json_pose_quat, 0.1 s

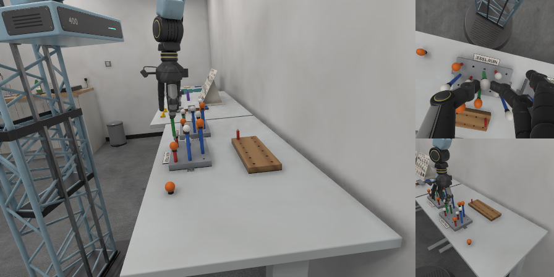R 363 125 187, -7 -3 -100, -40 92 0, 16, tips 0 -20 174, 30 95 176, 0 19 177, -30 95 176. Camera 635 -721 364, -16 93 -32, 99 14 -8
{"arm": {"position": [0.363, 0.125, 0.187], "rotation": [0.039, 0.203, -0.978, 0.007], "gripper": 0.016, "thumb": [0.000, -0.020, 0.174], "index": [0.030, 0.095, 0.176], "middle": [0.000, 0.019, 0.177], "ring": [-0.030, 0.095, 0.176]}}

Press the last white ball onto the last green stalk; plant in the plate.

{"arm": {"position": [0.362, 0.126, 0.153], "rotation": [0.038, 0.205, -0.978, 0.008], "gripper": 0.001, "thumb": [0.000, 0.016, 0.155], "middle": [0.000, -0.036, 0.139], "ring": [-0.030, 0.096, 0.176]}}
